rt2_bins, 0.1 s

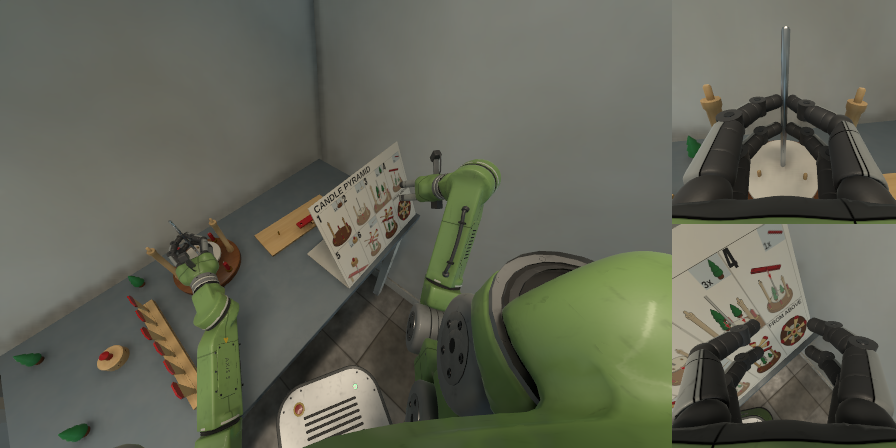R 517 -412 215, 70 -13 -71, -18 -98 0, 51, tips 18 -34 147, 18 34 147, -18 34 147, -18 -34 147. L 584 268 151, 94 33 1, 33 -94 0, 2, tips 18 9 146, 18 -9 146, -18 -9 146, -18 9 146. Base. Camera 104 -24 680, 60 -20 -78, -31 -95 0

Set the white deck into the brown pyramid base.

0 128 128 128 128 128 128 151 128 128 128 128 128 128 128 128 128 128 128 128 128 128 126 128 128 128 255 128 128 128 128 128 128 128 128 128 128 128 128 128 128 128
